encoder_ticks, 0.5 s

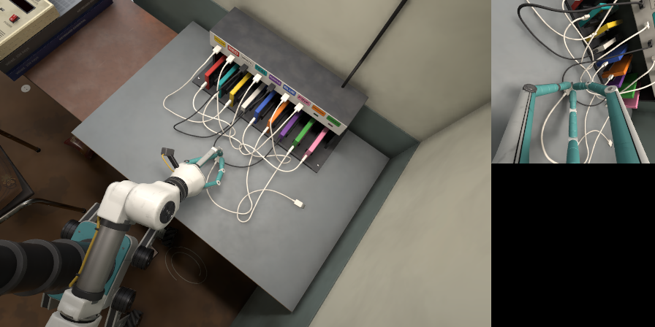R joints -26 5 2 126 -10 -53 80, 443 -360 31, 72 -20 -66, 9 -92 38, 7, tips 0 -12 199, 5 3 197, -11 6 200. Torso joints 465. Base. Camera 180 -464 841, 32 3 -95, 33 -94 8
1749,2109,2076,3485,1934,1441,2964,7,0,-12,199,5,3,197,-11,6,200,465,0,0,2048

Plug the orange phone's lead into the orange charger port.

1780,2070,2082,3471,1882,1410,2987,7,0,-11,199,8,4,198,-7,4,198,465,0,0,2048
